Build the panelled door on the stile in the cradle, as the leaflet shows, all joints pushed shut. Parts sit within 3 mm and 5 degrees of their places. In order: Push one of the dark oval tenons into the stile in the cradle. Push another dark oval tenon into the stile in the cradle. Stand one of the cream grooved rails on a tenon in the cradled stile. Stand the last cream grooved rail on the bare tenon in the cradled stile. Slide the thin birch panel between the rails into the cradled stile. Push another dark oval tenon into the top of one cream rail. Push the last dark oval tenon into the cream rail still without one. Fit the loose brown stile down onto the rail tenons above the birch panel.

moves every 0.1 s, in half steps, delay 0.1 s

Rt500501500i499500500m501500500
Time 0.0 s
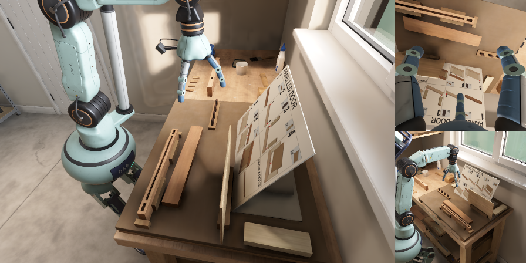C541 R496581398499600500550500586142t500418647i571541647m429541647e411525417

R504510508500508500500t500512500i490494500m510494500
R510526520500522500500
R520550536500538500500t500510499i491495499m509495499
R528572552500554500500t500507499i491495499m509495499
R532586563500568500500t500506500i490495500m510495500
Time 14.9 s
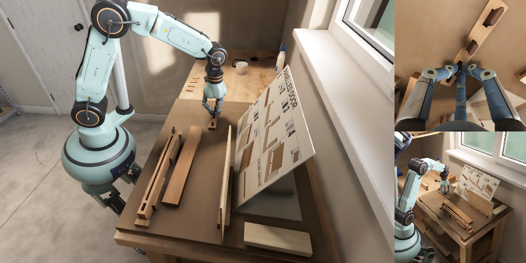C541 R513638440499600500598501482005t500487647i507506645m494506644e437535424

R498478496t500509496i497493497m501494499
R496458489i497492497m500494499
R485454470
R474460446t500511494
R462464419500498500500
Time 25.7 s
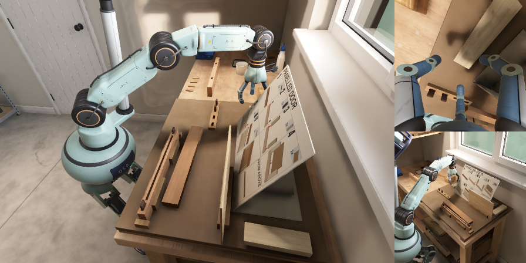C541 R555630452500600500484500401083t500451647i543524646m457525646e469567436

B502509494
B504518488
B506524484
R503504502 B506526483
B505522485
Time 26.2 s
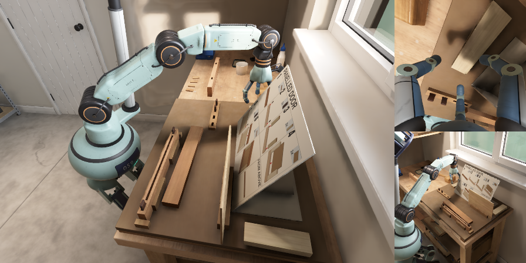C541 R562630452500600500480500402083t500451647i543524646m457525646e474567438

B504515489
B502506495
hold
hold
hold
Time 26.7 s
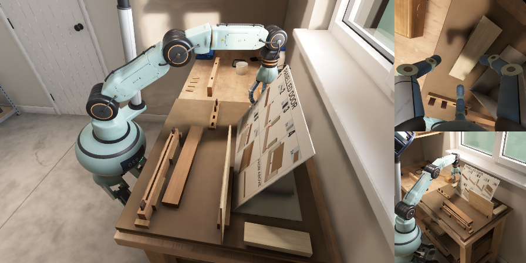C541 R566630451500600500478500403083t500451647i543524646m457525646e480567441

hold
hold
hold
R495514483
R492530468500498500500
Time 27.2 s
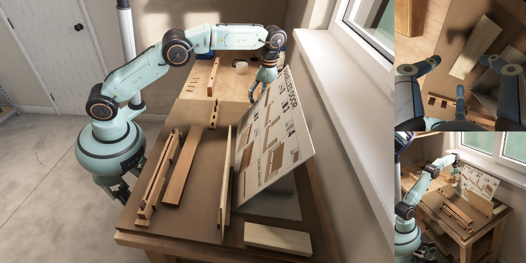C541 R566630451500600500478500402083t500451647i543524646m457525646e480567441

R492536468
R494538475
R496536489
R498536496
R500522500
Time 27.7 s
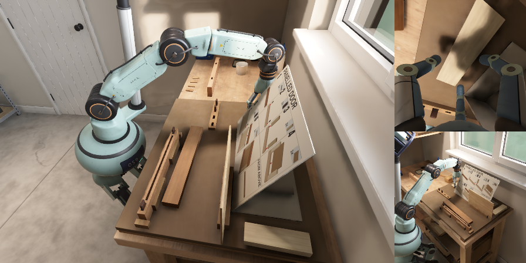C541 R564640445500600500479500402083t500451647i543524646m457525646e478565437

hold
R500500500
Rt500506500i495497500m505497500
Rt500512500i489494500m510494500
Rt500512500m510494500
Rt500512500i490494500m510494500
